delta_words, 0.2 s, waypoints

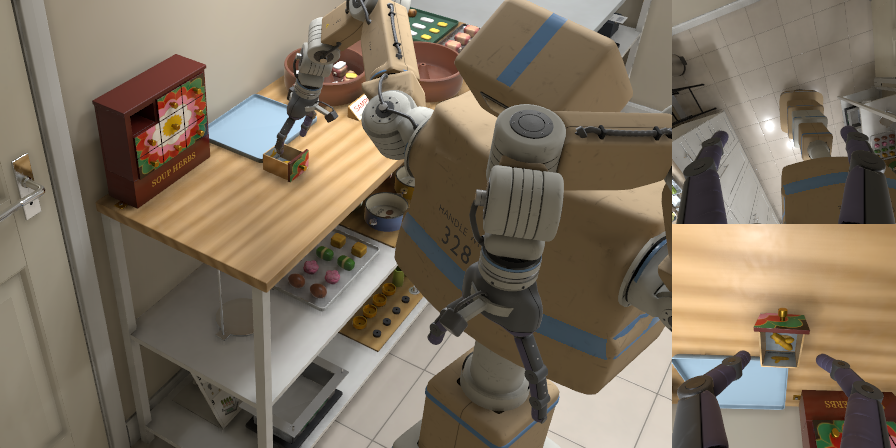R -66 1063 1647, -22 97 14, -54 -1 -84, 76, tips 0 -47 146, 0 46 146. L 192 700 624, 0 100 0, -68 0 74, 126, tips 0 75 146, 0 -74 147. Base. Camera 1158, 2 62 78, 100 -4 0

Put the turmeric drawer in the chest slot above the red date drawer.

R right 4 down 13 away 3 tipaway 0 open 1t500500500i500500500 L left 1 near 1 tipaway 0 B501500500
